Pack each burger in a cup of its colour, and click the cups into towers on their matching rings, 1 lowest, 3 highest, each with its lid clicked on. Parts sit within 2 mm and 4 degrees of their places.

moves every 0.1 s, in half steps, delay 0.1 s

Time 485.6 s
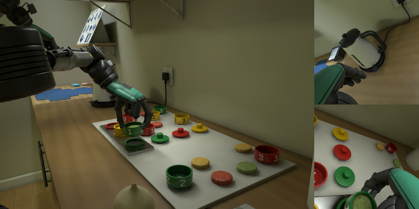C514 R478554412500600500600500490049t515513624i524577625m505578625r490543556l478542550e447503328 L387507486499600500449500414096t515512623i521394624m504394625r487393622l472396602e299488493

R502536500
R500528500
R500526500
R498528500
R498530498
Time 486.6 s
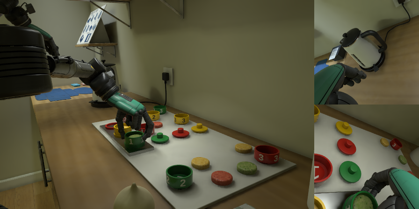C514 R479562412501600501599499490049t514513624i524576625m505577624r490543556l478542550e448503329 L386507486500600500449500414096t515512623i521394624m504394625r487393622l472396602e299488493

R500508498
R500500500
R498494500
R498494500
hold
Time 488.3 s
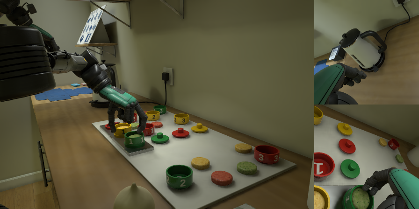C514 R471557412500600500600500490063t514507624i524584625m505586625r490542559l478541553e448503329 L386507486499600500449500414096t515512623i521394624m504394625r487393622l472396602e299488493

R492526501r500500503
R490510503t500502500r500500502l500500502
Rr500500502
R496494502500500500500m500500501
R500462500r500500502l500500502
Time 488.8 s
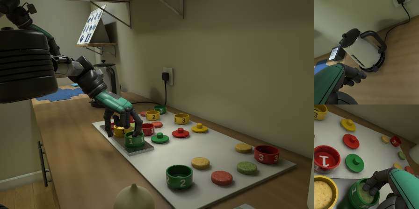C514 R469561413500600500600500490059t515509624i524584625m506584625r490541565l478540558e448504330 L386507486499600500449500414096t515512623i521394624m504394625r487393622l472396602e299488493

R500432500
R500444498
R498476500
Rl501499500
hold
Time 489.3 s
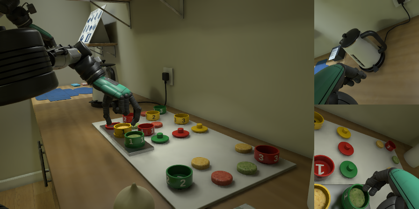C514 R469551413500600500600500490059t515510624i524584625m506584626r490541566l478540559e448504329 L386507486499600500449500414096t515512623i521394624m504394625r487393622l472396602e299488493

hold
hold
R498524498
R498548498
R498554498
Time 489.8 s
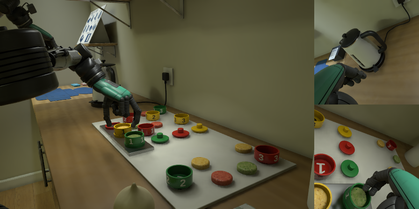C514 R469554413500600500600500490059t515510624i524584625m506584626r490541566l479539559e448504329 L386507486499600500449500414096t515512623i521394624m504394625r487393622l472396602e299488493

R500540500
R504522499
R506506499
R506502499m500501500
R504496499
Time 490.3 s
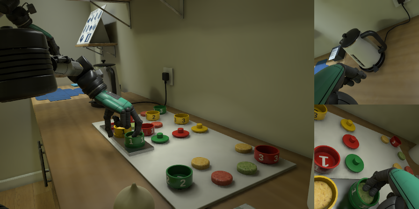C514 R470561412501600500600499490058t515510624i524584625m506583625r490541566l479539559e448504329 L386507486499600500449500414096t515512623i521394624m504394625r487393622l472396602e299488493

R502464500
R500432500
R500440500
hold
hold
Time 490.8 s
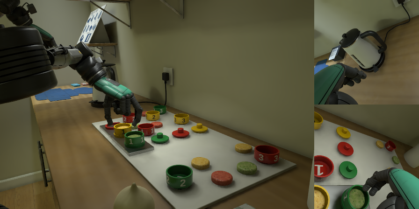C514 R470551412500600500600500490059t515510624i524584625m506584625r490541566l479539559e448503329 L386507486499600500449500414096t515512623i521394624m504394625r487393622l472396602e299488493

hold
hold
hold
R519498489t500499500i500501500m500501500
R544498478
